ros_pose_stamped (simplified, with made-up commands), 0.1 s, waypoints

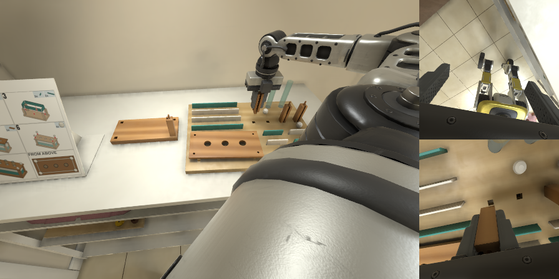R 293 -570 957, 0 0 -100, -72 -70 0, 22. L 365 171 1254, 0 0 -100, 0 -100 0, 110. Base. Head -49 48. Camera 91 -59 1335, 44 -51 -74, -76 -65 0
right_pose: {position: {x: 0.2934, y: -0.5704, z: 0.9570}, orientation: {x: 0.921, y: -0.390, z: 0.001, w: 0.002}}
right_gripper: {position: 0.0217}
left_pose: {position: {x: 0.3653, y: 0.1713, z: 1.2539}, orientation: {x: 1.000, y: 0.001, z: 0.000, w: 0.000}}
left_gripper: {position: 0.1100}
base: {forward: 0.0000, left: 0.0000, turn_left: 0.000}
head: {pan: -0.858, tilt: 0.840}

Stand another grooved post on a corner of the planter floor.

right_pose: {position: {x: 0.3539, y: -0.5181, z: 0.9570}, orientation: {x: 0.922, y: -0.388, z: -0.002, w: -0.001}}
right_gripper: {position: 0.0000}
left_pose: {position: {x: 0.3661, y: 0.1710, z: 1.2537}, orientation: {x: 1.000, y: 0.001, z: 0.000, w: 0.000}}
head: {pan: -0.864, tilt: 0.837}
